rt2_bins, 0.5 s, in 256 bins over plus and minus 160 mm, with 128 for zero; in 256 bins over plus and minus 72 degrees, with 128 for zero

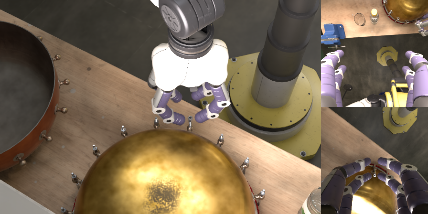R 661 5 122, 0 0 -100, -66 75 0, 21, tips 30 -23 234, 29 23 235, -29 23 235, -29 -23 235. L 492 353 399, 0 0 -100, 0 -100 0, 202, tips 29 117 235, 29 -117 235, -29 -117 235, -29 117 235. Camera 1131 300 1101, -38 -31 -87, -58 81 -3

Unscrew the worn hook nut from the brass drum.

0 123 142 126 128 128 57 228 128 128 128 128 128 128 128 128 128 128 128 128 128 128 128 128 128 128 0 128 128 128 128 128 128 128 128 128 128 128 128
